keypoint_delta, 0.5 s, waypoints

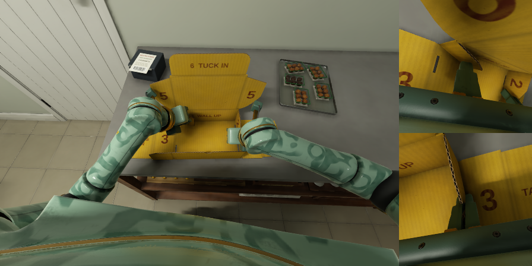R 139 516 279, 0 87 49, 100 0 0, 2. L -51 482 318, 36 80 47, 89 -45 8, 0. Base. Head 8 61. Camera 534, 0 87 49, 100 0 0

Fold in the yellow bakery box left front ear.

R500506502506501501497501500 L387469476576473410583483415 B500500500
